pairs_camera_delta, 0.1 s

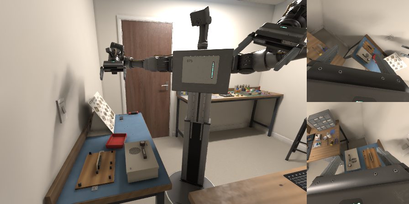R -219 -134 742, 14 78 -61, -98 5 -17, 110. L 302 -130 401, -74 67 -6, -54 -55 64, 110. Base. Camera 518, 0 -96 -27

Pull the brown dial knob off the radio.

R: position x=-1 y=+0 z=+0 | L: position x=-1 y=+0 z=+0 | base forward=+15 left=-1 turn_left=-6.9
